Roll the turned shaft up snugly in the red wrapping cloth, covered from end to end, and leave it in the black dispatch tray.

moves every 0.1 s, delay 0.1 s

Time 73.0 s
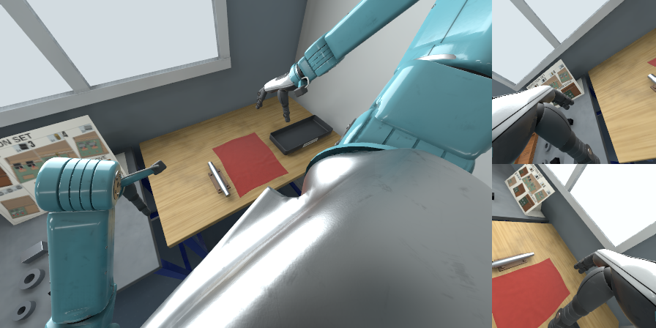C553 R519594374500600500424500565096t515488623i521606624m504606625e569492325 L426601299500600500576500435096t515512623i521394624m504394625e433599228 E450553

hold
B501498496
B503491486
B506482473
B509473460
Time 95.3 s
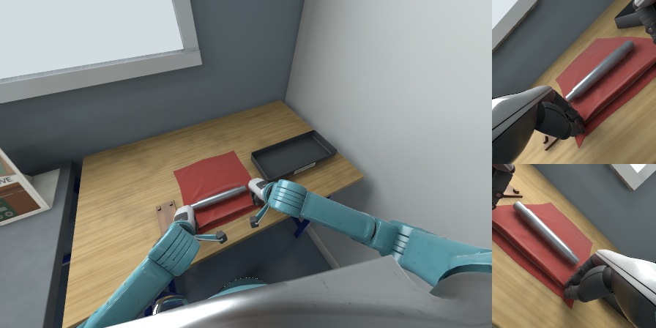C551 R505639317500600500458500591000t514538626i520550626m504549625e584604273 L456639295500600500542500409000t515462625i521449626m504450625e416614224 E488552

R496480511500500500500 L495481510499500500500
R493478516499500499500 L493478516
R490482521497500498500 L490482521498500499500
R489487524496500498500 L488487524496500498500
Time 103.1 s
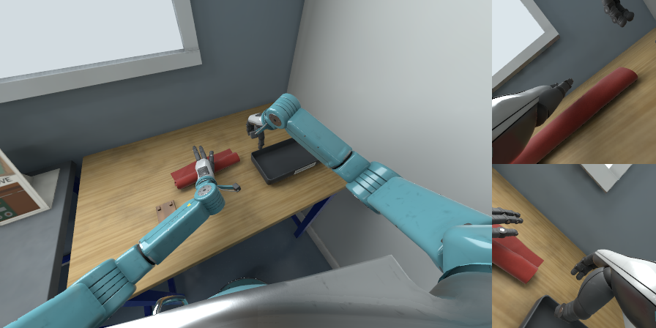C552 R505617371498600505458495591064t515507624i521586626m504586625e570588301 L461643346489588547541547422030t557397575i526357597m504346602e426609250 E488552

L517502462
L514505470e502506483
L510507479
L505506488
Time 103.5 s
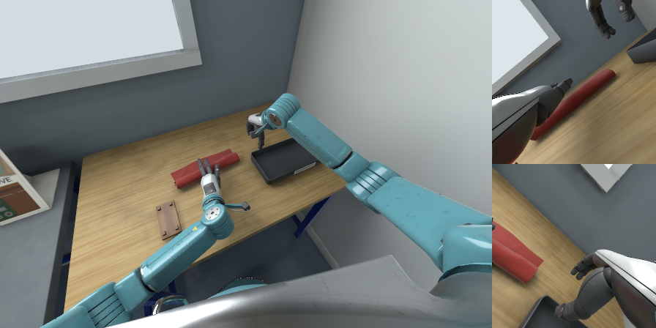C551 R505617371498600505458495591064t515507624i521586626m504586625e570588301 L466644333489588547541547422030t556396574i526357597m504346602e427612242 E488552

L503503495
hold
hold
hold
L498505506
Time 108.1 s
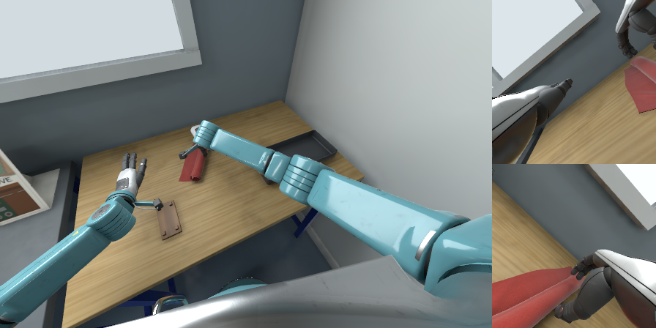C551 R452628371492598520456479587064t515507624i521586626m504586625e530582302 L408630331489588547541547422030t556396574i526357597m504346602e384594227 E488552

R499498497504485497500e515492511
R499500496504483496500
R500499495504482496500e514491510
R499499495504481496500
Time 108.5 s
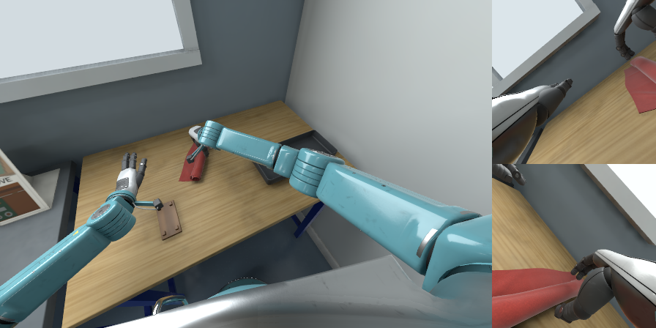C551 R452627369492597524437477574064t515507624i521586626m504586625e536579306 L408630331489588547541547422030t556396574i526357597m504346602e384594227 E488552

R499499495504481496500
R500500495504482496500
R500500495504482496500
R500502495504482495500
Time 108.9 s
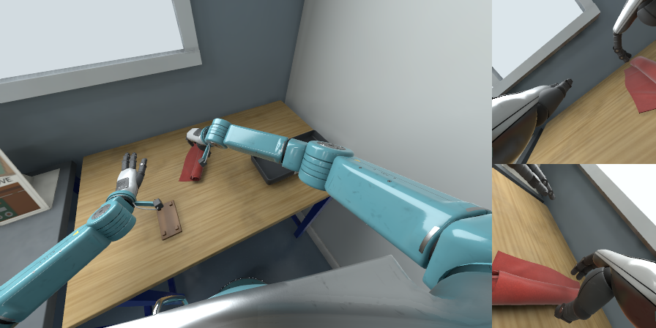C551 R451627367491596528418477552064t515507624i521586626m504586625e540576309 L408630331489588547541547422030t556396574i526357597m504346602e384594227 E488552

R499502496504482495500
R499502496504482496500
R500502496504482496500
R500502495504483496500
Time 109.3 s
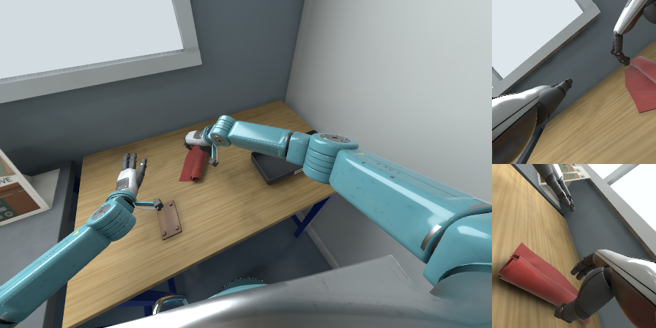C551 R451628365490594531406481527064t515507624i521586626m504586625e540572311 L408630331489588547541547422030t556396574i526357597m504346602e384594227 E488552

R500501496503485496500
R499501497502489497500
R499501498502493498500
R500501499501496499500
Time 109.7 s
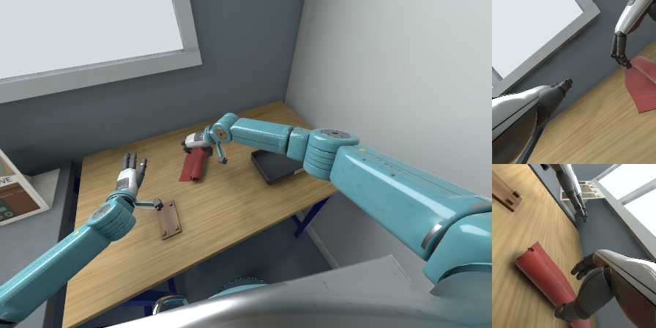C551 R451628364488593534401485507064t515507624i521586626m504586625e539571311 L408630331489588547541547422030t556396574i526357597m504346602e384594227 E488552

hold
hold
hold
Lt503503498
Lt504503498
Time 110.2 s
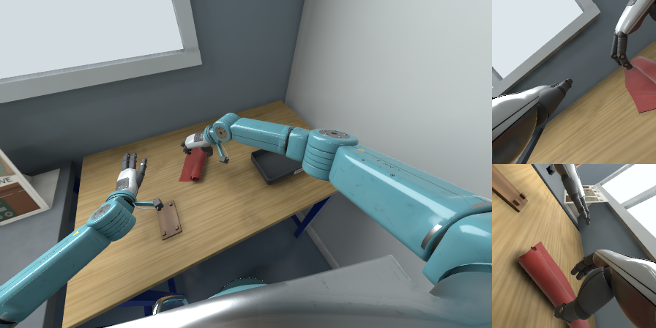C551 R451629364488593534401485505064t515507624i521586626m504586625e539571311 L408630331489588547541547422030t556396574i526357597m504346602e384594227 E488552

Lt522511498
Lt529515497
Lt528516497
Lt524518495
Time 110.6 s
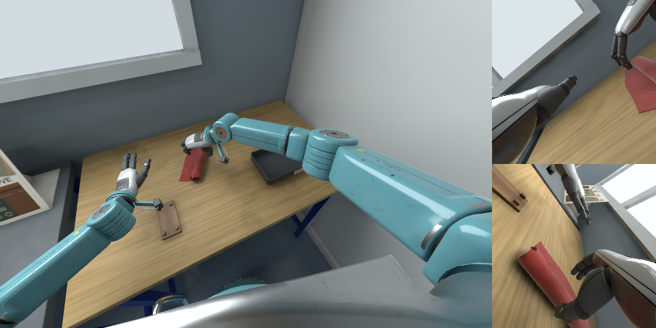C551 R451629364488593534401485505064t515507624i521586626m504586625e539571311 L408630331489588547541547422041t578408572i526357597m504346602e384594227 E488552

Lt518516495
Lt517518494
Lt517520492
Lt514520492
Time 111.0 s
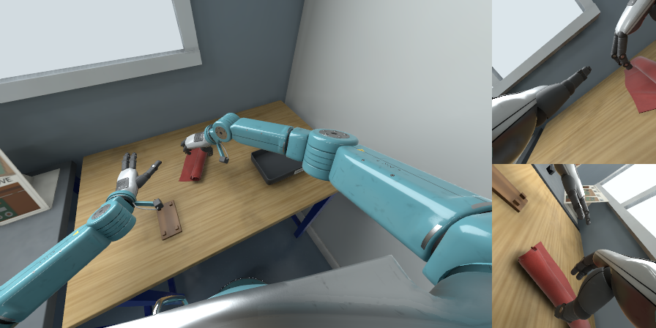C551 R451629364488593534401485505064t515507624i521586626m504586625e539571311 L408630331489588547541547422061t601428565i526357597m504346602e384594227 E488552

Lt511517493
Lt508515494
Rt500503500i500498500m500497500 Lt507514494
R499506502t500505500i500496500m500495500 Lt507517492
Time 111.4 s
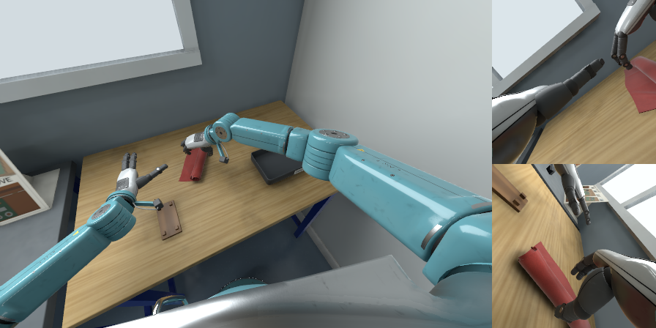C551 R451629364488593534401485505064t515507624i521586626m504586625e539571311 L408630331489588547541547422082t615448557i526357597m504346602e384594227 E488552

R498512504t500505500 Lt506518492
R497516505t500505500i500496500m500495500 Lt505517492
R497517507t500504500i500495500m500495500 Lt504518491
R498515505t500504500m500495500 Lt503518491
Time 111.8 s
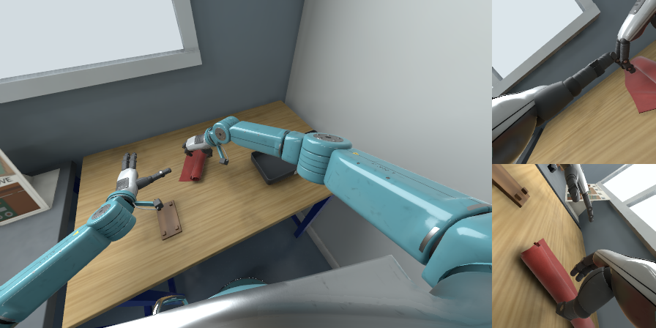C551 R450634366488593533401485505053t515513625i521582626m504580625e533574308 L408630331489588547541547422096t621468548i526357597m504346602e384594227 E488552

R498512504t500504500i500495500m500495500 Lt501514493
Rt500504500i500495500m500495500
Rt500504500i500494500m500495500
Rt500504500i500494500m500495500 Lt500501499
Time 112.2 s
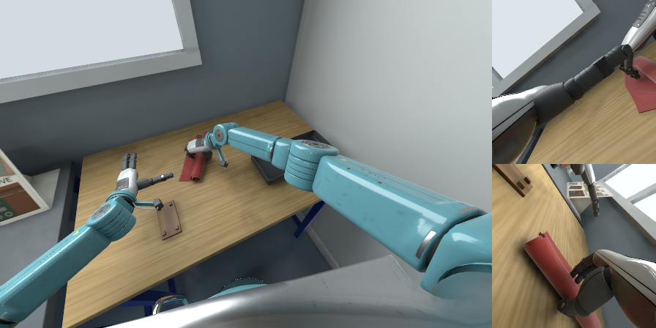C551 R449638367488593534401485505043t515517625i521576626m504574625e529575306 L408630331489588547541547422096t623484540i526357597m504346602e384594227 E488552

Rt500504500i500494500m500495500
Rt500505500i500494500m500495500
Rt500505500i500494500m500495500
Rt500505500i500494500m500495500
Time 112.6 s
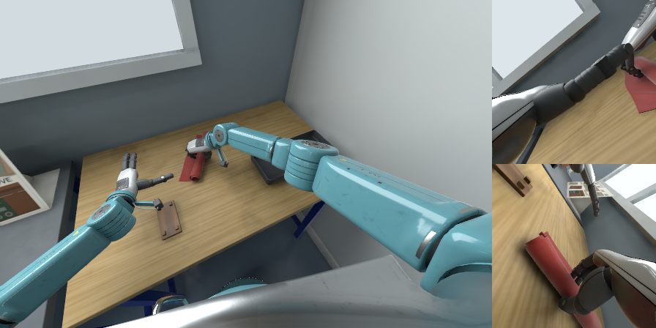C551 R449638367488593534401485505033t515521625i521568626m504568625e529574306 L408630331489588547541547422096t623485539i526357597m504346602e384594227 E488552

R500501500t500506500i500493500m500495500
R500501500t500502500i500493500m500494500
Rt500502499i500491499m500494499
Ri500496499m500493499
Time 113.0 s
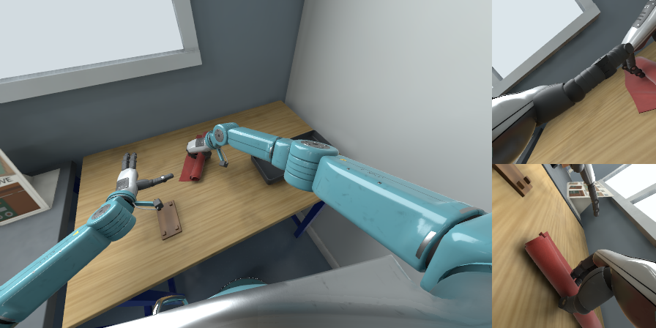C551 R449638367488593534401485505031t515519625i521565627m504565626e529575307 L408630331489588547541547422096t623485539i526357597m504346602e384594227 E488552

Rm500493499
Rm501493499
Rt500510499i499492498m501497498
Rt501521496i499485495m501493496
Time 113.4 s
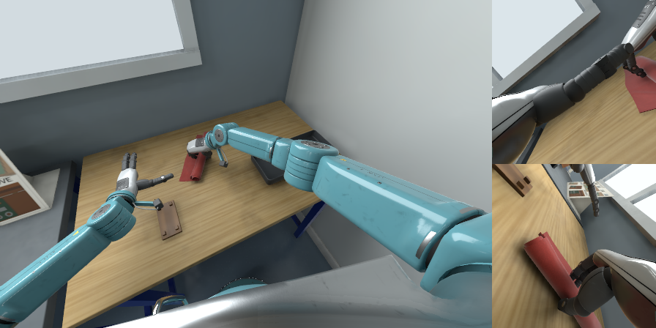C551 R449638367488593534401485505031t515517625i521563626m504563627e529575306 L408630331489588547541547422096t623485539i526357597m504346602e384594227 E488552

Rt502531492i499479493m500490495
Rt503534490i499478491m500489495
hold
hold
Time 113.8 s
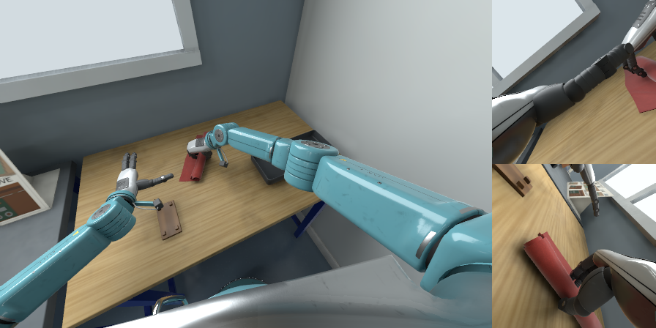C551 R449638367488593534401485505029t515518625i522562626m504563626e529575306 L408630331489588547541547422096t623485539i526357597m504346602e384594227 E488552

hold
R501500499500501500500t503534490i498478491m501488495
R503497494500505500500i498477491
R506493487500508500500e530494513
R508492482500511500500m500487495e531493513
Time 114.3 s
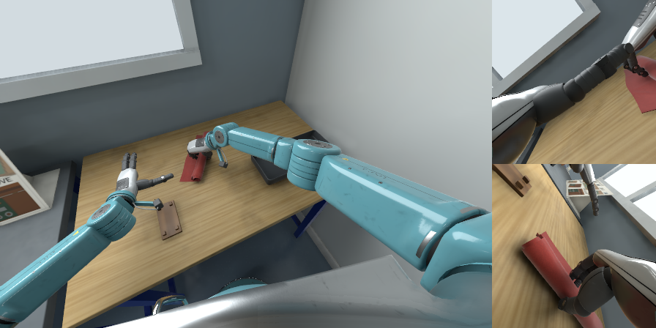C552 R451637365490593534402486510029t515518625i524561626m504563626e536574309 L408630331489588547541547422096t623485539i526357597m504346602e384594227 E488552

R508492479499514500500t503535490e526499506
R507493479500516501500e520509499
R507494481500517501500
R508497482500518500500t504536489i495478491m501487495
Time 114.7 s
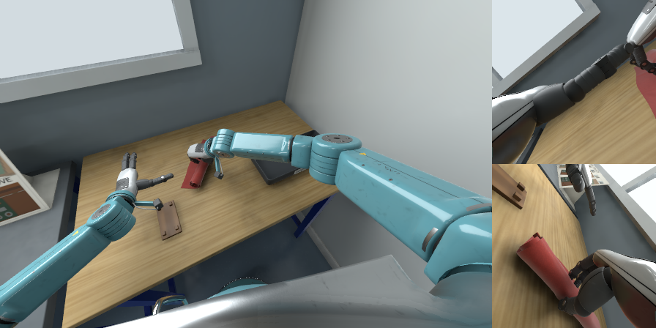C551 R454635357497593535406486530029t514518625i525561626m504563626e545577309 L408630331489588547541547422096t623485539i526357597m504346602e384594227 E488552

R508498483500519500500
R507499483500518500500
R506499484501518500500i497477491
R506499485501518500500
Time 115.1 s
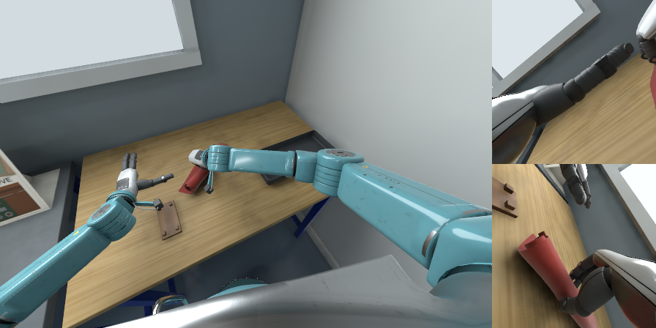C551 R458635350506594535417485554029t514518625i523561626m505562626e546584305 L408630331489588547541547422096t623485539i526357597m504346602e384594227 E488552

R506499485500518500500m500487494
R507499485500518499500
R506499485500518499500m499486494
R506499486500517500500e488506493
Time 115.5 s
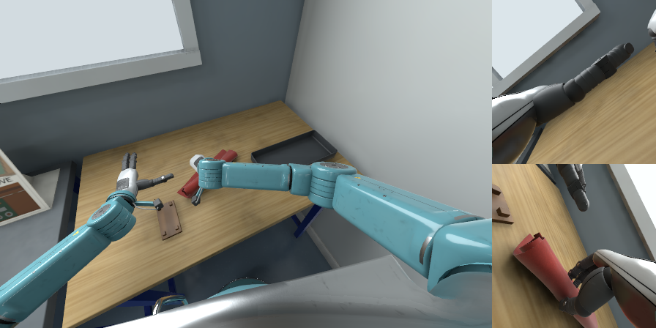C551 R461634343515593532435485574028t513518625i526560626m505562626e542589301 L408630331489588547541547422096t623485539i526357597m504346602e384594227 E488552

R505499486500517500500e487505493
R506501486500515499500t505537489e489506492
R506503485500511499500e493507492
R507504485500506499500e499507494
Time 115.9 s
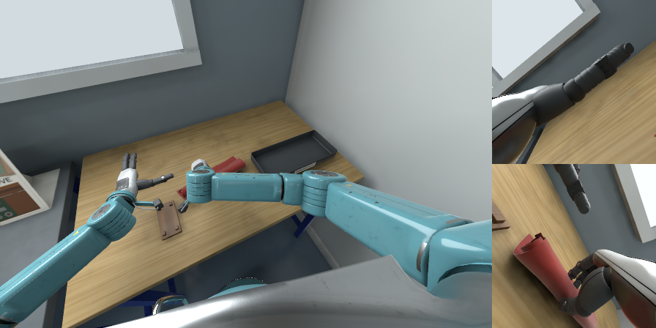C551 R464635337522593528453485587028t513517625i526560626m504562626e538591298 L408630331489588547541547422096t623485539i526357597m504346602e384594227 E488552

R507506485i494477490e504506495
R507506487500501500500
R506505488
R504503491
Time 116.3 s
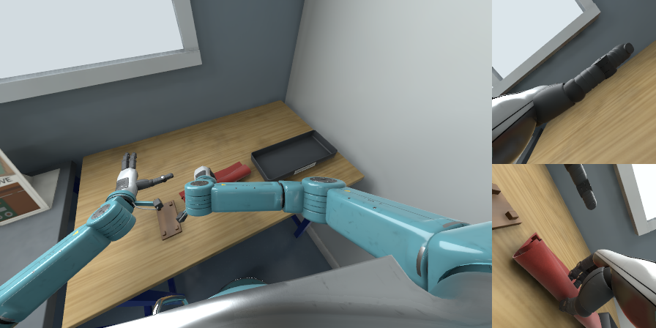C551 R467637331523593527457485589029t512518625i523561626m503562626e540594295 L408630331489588547541547422096t623485539i526357597m504346602e384594227 E488552

hold
hold
hold
R500499500500500500500
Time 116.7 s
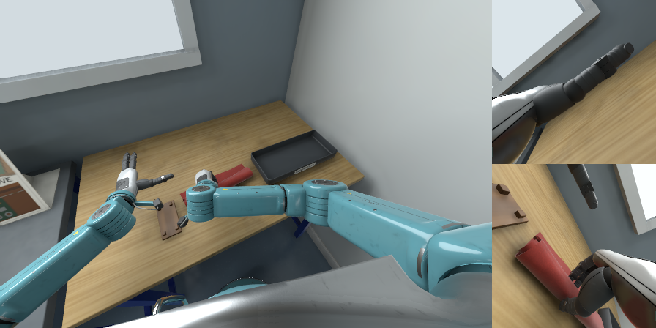C551 R468637330523593527457485589029t512518625i523561626m503562626e541594295 L408630331489588547541547422096t623485539i526357597m504346602e384594227 E488552

hold
hold
hold
R500499500
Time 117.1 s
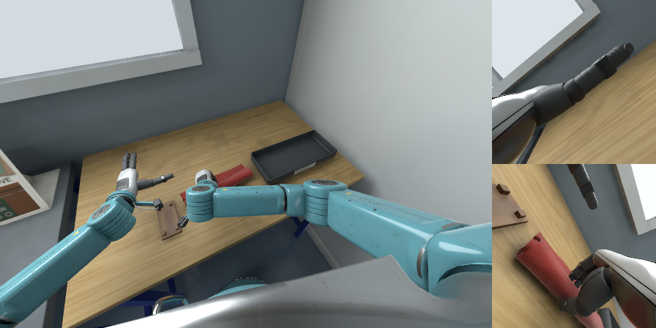C551 R468637330524593528457485589029t512518625i523561626m503562626e541594295 L408630331489588547541547422096t623485539i526357597m504346602e384594227 E488552

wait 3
R500500500t505535490i497477491m501487495
Rt504524495i498489496m501497498
Rt503504500i500511500m501513500
Rt503491499i502518499m501520499
